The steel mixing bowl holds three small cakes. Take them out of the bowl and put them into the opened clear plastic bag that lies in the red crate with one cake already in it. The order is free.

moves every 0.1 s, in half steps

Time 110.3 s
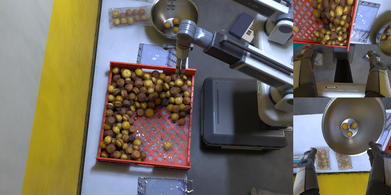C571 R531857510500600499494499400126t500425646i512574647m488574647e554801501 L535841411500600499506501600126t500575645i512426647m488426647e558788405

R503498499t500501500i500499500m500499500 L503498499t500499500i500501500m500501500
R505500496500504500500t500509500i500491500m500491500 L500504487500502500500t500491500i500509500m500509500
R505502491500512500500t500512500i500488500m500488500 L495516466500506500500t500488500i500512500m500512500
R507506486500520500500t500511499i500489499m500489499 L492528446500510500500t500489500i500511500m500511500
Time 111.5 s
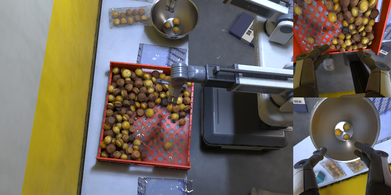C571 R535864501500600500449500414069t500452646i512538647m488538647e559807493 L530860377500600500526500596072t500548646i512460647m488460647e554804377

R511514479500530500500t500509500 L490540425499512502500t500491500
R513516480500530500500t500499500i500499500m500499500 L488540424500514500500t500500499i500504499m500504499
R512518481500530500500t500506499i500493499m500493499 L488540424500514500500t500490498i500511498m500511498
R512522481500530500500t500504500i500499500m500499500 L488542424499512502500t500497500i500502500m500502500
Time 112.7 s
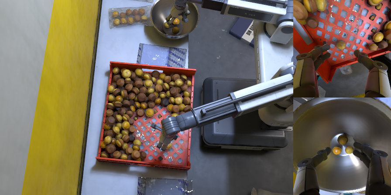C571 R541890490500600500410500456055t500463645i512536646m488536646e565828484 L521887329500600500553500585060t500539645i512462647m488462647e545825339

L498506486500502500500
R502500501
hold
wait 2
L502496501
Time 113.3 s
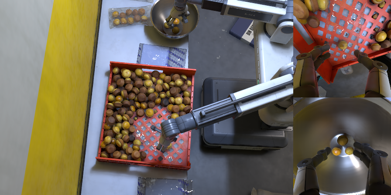C571 R541890490500600500410500455055t500463645i512536646m488536646e565829484 L521888329500600500553500585060t500539645i512462647m488462647e545826337

R503494499 L502494501
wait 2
R502498501
hold
R502504501 L504502500
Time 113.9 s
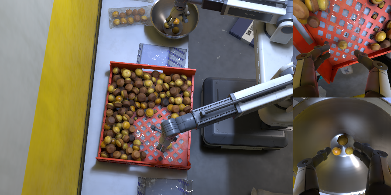C571 R541890490500600500410500455055t500463645i512536646m488536646e565829484 L521887329500600500553500585060t500539645i512462647m488462647e545826337

R502524501 L510518498
R501546503 L515538497
R501558503500502500500 L515548497499500502500
R501562503 L515552497
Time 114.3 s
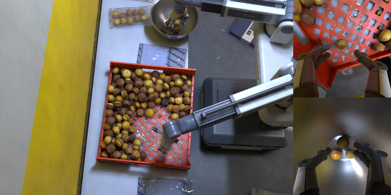C571 R541897491500600500410500456055t500463645i512536646m488536646e565836485 L523893328500600500553500585060t500539645i512462647m488462647e547832337

R502558501 L512554499
R503550499 L507552499
R503528499 L503546499
L502534501
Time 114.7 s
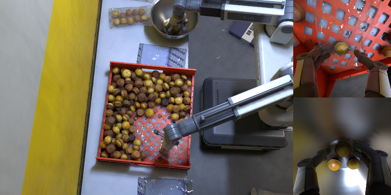C571 R541909491501600500410501456055t500463645i512536646m488536646e564844485 L525905328500600500553500585060t500539645i512462647m488462647e549841337

Ri500501501 L502518501
hold
hold
hold
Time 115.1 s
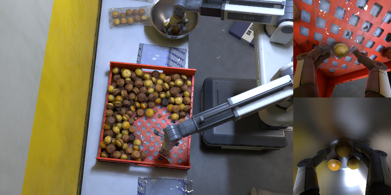C571 R541909491500600500410500456055t500463645i512535646m488536646e565844485 L525909328499600500553500585059t500538645i512463646m488462647e549843337

Lt500502501
Li500498500
hold
hold
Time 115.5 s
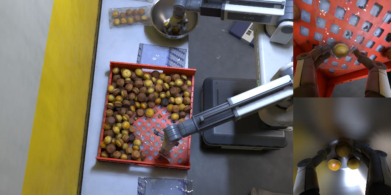C571 R541909491500600500410500456055t500463645i512535647m488536646e565844485 L525909328499600500553500585059t500539646i512463646m488462647e549843337

Li500497501
Ri500502500 L500490500
L500474500
L502460501i500499500
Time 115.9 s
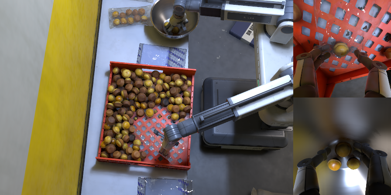C571 R541909491500600500410500456055t500463645i512535646m488536646e565844485 L525906328499600500553500585061t500540646i512461647m488462647e549842337

Ri500503501 L502450501t500500499i500501499
L502448501
L501448498t500499500i500501500
L501458498
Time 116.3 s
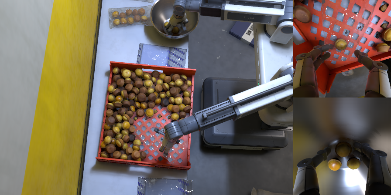C571 R541909491500600500410500456055t500463645i512535647m488536646e565844485 L525896328499600500553501585061t500540645i512462646m488462647e549833337

hold
L502494501
hold
hold
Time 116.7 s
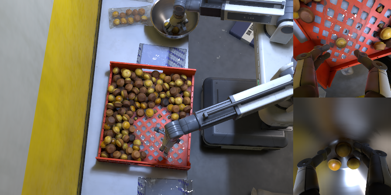C571 R541909491500600500410500456055t500463645i512535647m488536646e565844485 L525894328499600500553500585060t500539646i512462647m488462647e549831337

L482482513495496504500t500505500i500495500m500495500
Ri500504500 L461466527489488508500
L445456541484482514500
L436456550482478518500
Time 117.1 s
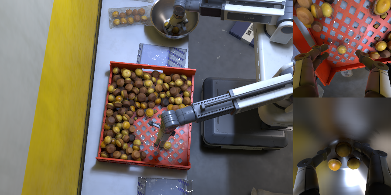C571 R541909491500600500410500456055t500463645i512536646m488536646e565844485 L516887334493599491544512589069t500543646i512458647m488458647e545827344

L431464554482476518500
L429474553480476517500
L430486552479476518500
L432494552481476519500
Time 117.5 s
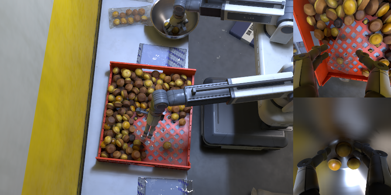C571 R541909491500600500410500456055t500463645i512536646m488536646e565844485 L500883345483595474525529592070t500544646i512457647m488457647e537824361

Ri500503501 L432500552481476519500
L432504552481476519500
L432508552481476519500
L430508552479476518500
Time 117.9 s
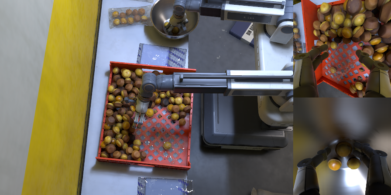C571 R541909491500600500410500456055t500463645i512536647m488536646e565844485 L485884356477588458504544590070t500544646i512457647m488457647e526828379

L430506552479476518500
L435506552482476518500
L446504544485480515500
L458504532487486511500
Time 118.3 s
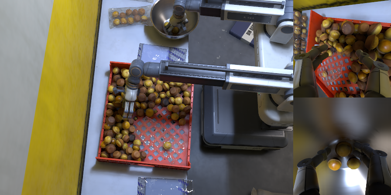C571 R541909491500600500410500456055t500463645i512536647m488536646e565844485 L472885365475579443484555582070t500544646i512457647m488457647e513835395

Ri500503500 L477502517494492508500
hold
L501496498499500502500
hold
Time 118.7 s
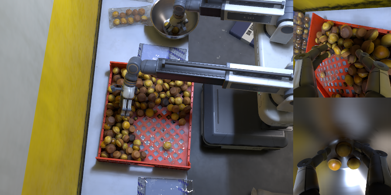C571 R541909491500600500410500456055t500463645i512536647m488536646e565844485 L470885367475577441481556581070t500544646i512457647m488457647e510836399

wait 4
L504498497
hold
hold
Ri500502500
hold
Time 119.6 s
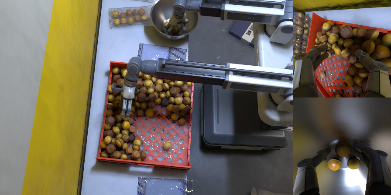C571 R541909491500600500410500456055t500463645i512536646m488536646e565844485 L470885367474576441481556581070t500544646i512457647m488457647e510837399

L508498493503494504500t500508500i500492500m500492500
L523500483509486509500
L534502473515480515500
L539502469516478517500
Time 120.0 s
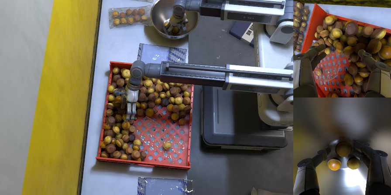C571 R541909491500600500410500456055t500463645i512536646m488536646e565844485 L475886363475579444468548582084t500551646i512450647m488450647e514836395

Ri500502501 L540502467515476519500
L541502465515476519500
L539502469516476517500
L535502471515478515500
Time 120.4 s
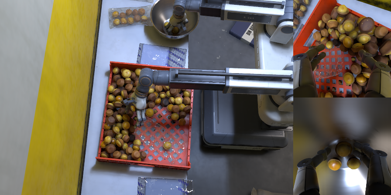C571 R541909491500600500410500456055t500463645i512536647m488536646e565844485 L482887357473581448451535580085t500551646i512450647m488450647e523836387

L526500480510484512500
L515498490
Ri500502500 L504498497502498501500
hold
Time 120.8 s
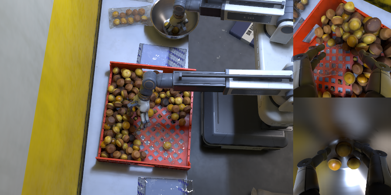C571 R541909491500600500410500456055t500463645i512536647m488536646e565844485 L485888354473582450443529577085t500551646i512450647m488450647e527836384

hold
L504500497499502493500t500490500i500508500m500508500
L505502496497504485500t500487500i500512500m500512500
L503504495497504480500i500512500m500512500
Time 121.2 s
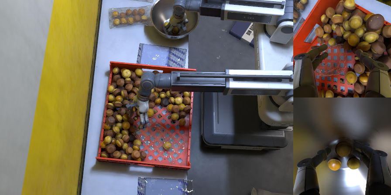C571 R541909491500600500410500456055t500463645i512536647m488536646e565844485 L485889353478583449447534578067t500542646i512458647m488458647e525836383

L502504496499504481500i500512500m500512500
L503504495499504481500t500496500i500512500m500512500
L505504496497504480500t500489500i500512500m500512500
L505506496497504480500t500488500i500505500m500505500
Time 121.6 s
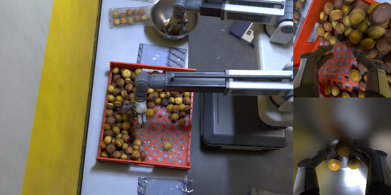C571 R541909491500600500410500456055t500463645i512536647m488536646e565844485 L486890352489585448455542579044t500533646i512472647m488472647e519836383

L505506496497504480500t500493500i500506500m500505500
L503508495497502480500i500501500m500501500
L503510495498502483500t500498499i500503499m500503499
L503512495498504483500t500497500i500502500m500502500
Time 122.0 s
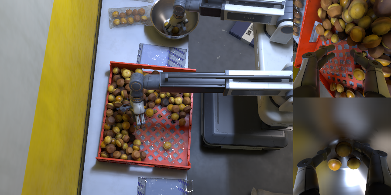C571 R541909491500600500410500456055t500463645i512536647m488536646e565844485 L487892351499585447463549579036t500527646i512475646m488474646e513838383

L505514496498504486500t500497500i500502500
L504516497498502490500t500498500i500501500
L503516499499502493500m500501500
L500516500
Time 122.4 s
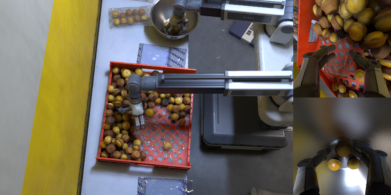C571 R541909491500600500410500456055t500463645i512536647m488536646e565844485 L487896351504584446468553579032t500525646i512476647m488476647e510842383

L502516501
L503514499
L503512499
Ri500502500
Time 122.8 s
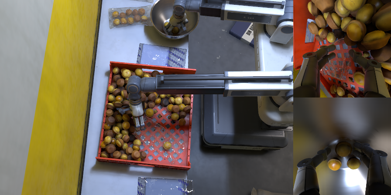C571 R541909491500600500410500456055t500463645i512536647m488536646e565844485 L487900351504584446468553579032t500525646i512476647m488476647e510845383

hold
hold
hold
L504500493
L505504487
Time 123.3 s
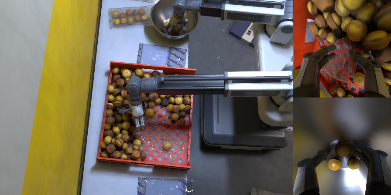C571 R541909491500600500410500456055t500463645i512536646m488536646e565844485 L487900350504584446468553579032t500525646i512476647m488476647e510845383

L507506483500498500500
L507506483
L508506484
L509504482
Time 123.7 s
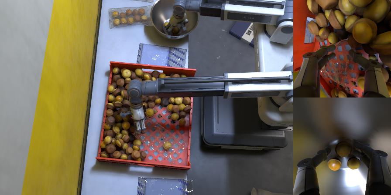C571 R541909491500600500410500456055t500463645i512536646m488536646e565844485 L489902347505584446468553579032t500525646i512476647m488476647e510847380

L509502482
L508502484
hold
hold
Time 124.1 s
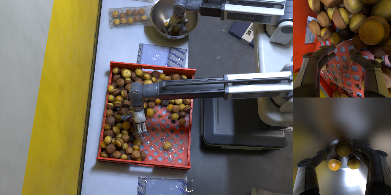C571 R541909491500600500410500456055t500463645i512536646m488536646e565844485 L490903344505584446467553579032t500525646i512476647m488476647e512847377

hold
hold
Lt500496500i500504500m500504500
L501498498t500495500i500505500m500505500
Lt500495500i500505500m500505500
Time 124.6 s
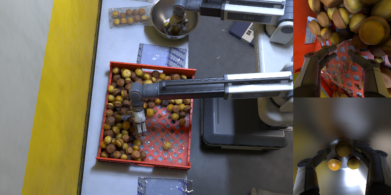C571 R541909491500600500410500456055t500463645i512536646m488536646e565844485 L490903344505584446468553579025t500521646i512480647m488479647e512848377

Lt500495500i500505500m500505500
Lt500495500i500505500m500505500
Lt500495500i500505500m500505500
Lt500495500i500505500m500505500
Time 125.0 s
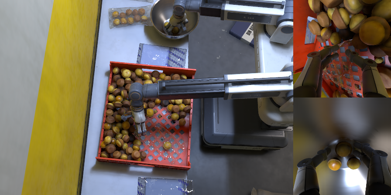C571 R541909491500600500410500456055t500463645i512536646m488536646e565844485 L490903344505584446468553579013t500515646i512485647m488485647e512848377

Ri500501501 Lt500495500i500505500m500505500
Lt500495500i500505500m500505500
Lt500495500i500505500m500505500
Lt500495500i500505500m500505500
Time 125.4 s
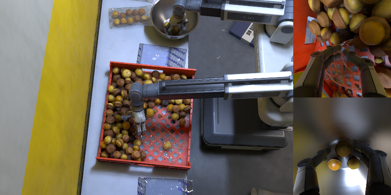C571 R541909491500600500410500456055t500463645i512536647m488536646e565844485 L490903344505584446468553579002t500509646i512491647m488491647e512848377

Lt500495500i500505500m500506500
Lt500495500i500506500m500506500
Ri500502500 Lt500494500i500506500m500506500
Li500506499m500506499
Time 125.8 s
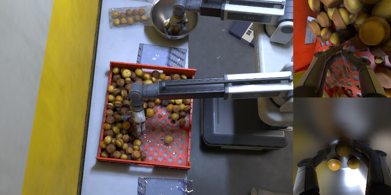C571 R541909491500600500410500456055t500463645i512536647m488536646e565844485 L490903344505584446468553579000t500506647i512494648m488494648e512848377

Lt500494498i500505498m500506498
Lt500490495i500509496m500509496
Ri500502500 Lt500487494i500511495m500511495
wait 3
Ri500502500 L503494499
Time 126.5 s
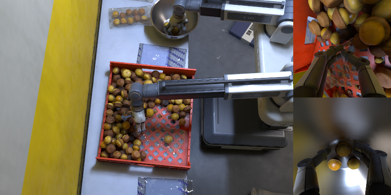C571 R541909491500600500410500456055t500463645i512536647m488536646e565844485 L490903344505584446468553579000t500504647i512496648m488495648e512848377

L503492499
L503492499
L503490499
L503488499
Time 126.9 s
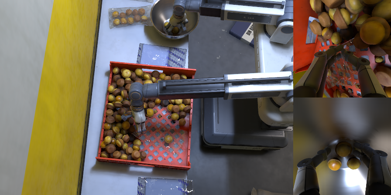C571 R541909491500600500410500456055t500463645i512536647m488536646e565844485 L490902344505584446468553579000t500504647i512496648m488495648e512847377

L504488497
L504490497
L503490499
hold
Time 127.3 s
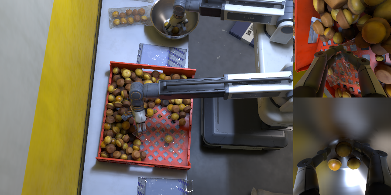C571 R541909491500600500410500456055t500463645i512536647m488536646e565844485 L490900343505584446468553579000t500504647i512496648m488495648e512845377

hold
hold
hold
L510482503508506506500
L519466507516510513500
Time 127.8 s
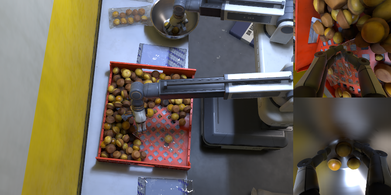C571 R541909491500600500410500456055t500463645i512536646m488536646e565844485 L490899344503585447468551580000t500504647i512496648m488495648e514843376

L525454509521512516500
L524454510523514517500
L526454511525516517500
L526454511525516517500
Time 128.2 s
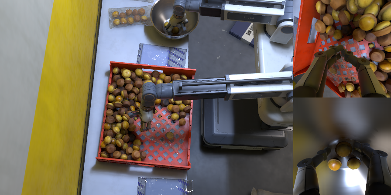C571 R541909491500600500410500456055t500463645i512536646m488536646e565844485 L495890346488592463472533590000t500504646i512496648m488495648e528832371

L527454509525516517500
L527456509525516517500
L528460510523516517500
L528462510523516517500
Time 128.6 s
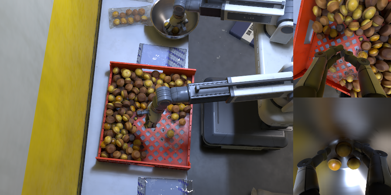C571 R541909491500600500410500456055t500463645i512536646m488536646e565844485 L500881349473594481480513597000t500504646i512496648m488495648e542824364

L528462510526516516500
L530464511526516516500
L530466511525516517500
L530466511525516517500
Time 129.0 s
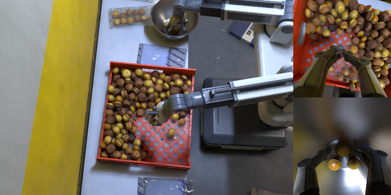C571 R541909491500600500410500456055t500463645i512536646m488536646e565844485 L506874352460592502491494599000t500504646i512496648m488495648e555819356

L531466510526516516500i500510496
L530468511526516516500
L530468511525514517500
L530470511523514517500
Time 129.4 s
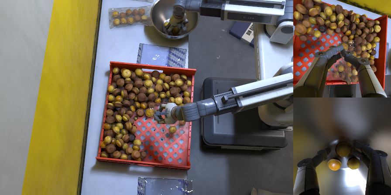C571 R541909491500600500410500456055t500463645i512536646m488536646e565844485 L512868355451584523504476597000t500504646i512496648m488495648e566818349

L528472508521514516500
L523474508519514515500
L515484506
L505494503505502503500
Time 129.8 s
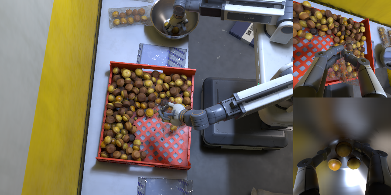C571 R541909491500600500410500456055t500463645i512536646m488536646e565844485 L516863357446576537515465592000t500504646i512496648m488495648e573819344

hold
L501498498
hold
hold
Ri500501501
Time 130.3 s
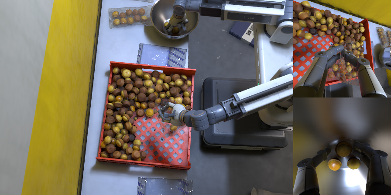C571 R541909491500600500410500456055t500463645i512536647m488536646e565844485 L516863357446575538515464592000t500504646i512496648m488495648e573819343

Rt500502501i500499501m500498501
Rt500505500i500495500m500495500
Rt500505500i500495500m500495500
Rt500505500i500494500m500495500
Rt500505500i500495500m500495500
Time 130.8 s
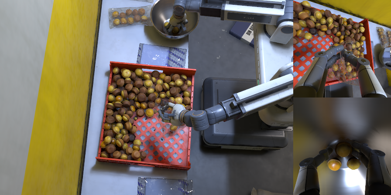C571 R541909491500600500410500456045t500468645i512531647m488531646e565844485 L516863357446575538515464592000t500504646i512496648m488495648e573819343

Rt500504500i500495500m500495500
Ri500498500m500499500
Ri500498500m500499500
Rm500499500
